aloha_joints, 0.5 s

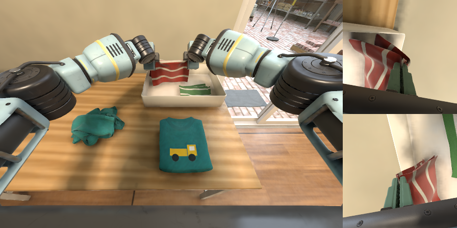R joints 126 9 -103 50 58 -44 -31, 831 -95 961, 82 5 -58, -58 0 -82, 3. L joints 121 11 -92 53 49 -49 -33, 826 98 959, 82 -4 -58, 58 0 82, 3. Torso joints 351. Base. Head 0 50. Camera 210 0 1248, 64 0 -77, 0 -100 0
[2.120, 0.196, -1.606, 0.922, 0.859, -0.863, -0.574, 0.03, 2.203, 0.164, -1.797, 0.873, 1.015, -0.773, -0.542, 0.03, 0.351, 0.000, 0.000, 0.000, 0.000, 0.871]

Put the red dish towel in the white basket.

[2.103, 0.253, -1.593, 1.057, 0.924, -0.978, -0.570, 0.00, 2.199, 0.224, -1.784, 1.016, 1.068, -0.877, -0.534, 0.00, 0.351, 0.000, 0.000, 0.000, 0.000, 0.871]
